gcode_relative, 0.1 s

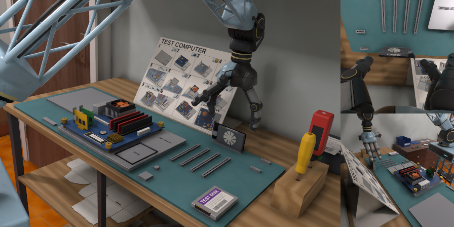R 825 40 117, 0 0 -100, -23 97 0, 129, tips 0 -78 176, 30 125 157, 0 75 178, -30 124 157. Base. Camera 79 -598 514, 57 73 -39, 80 -59 8

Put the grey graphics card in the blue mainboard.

G91 G1 X-0.5 Y-0.2 Z-6.2 A0.0 B0.0 C0.0 S129.6
